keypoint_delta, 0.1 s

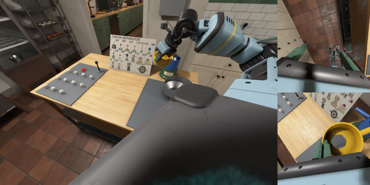R 105 265 492, -33 87 37, 74 0 67, 4. L -566 214 -42, 0 100 0, 77 0 64, 110. Base. Head -40 48. Camera 1375, 0 74 67, 100 0 0

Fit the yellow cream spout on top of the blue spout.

R511494540526499526526499511 L500500500 B500500500
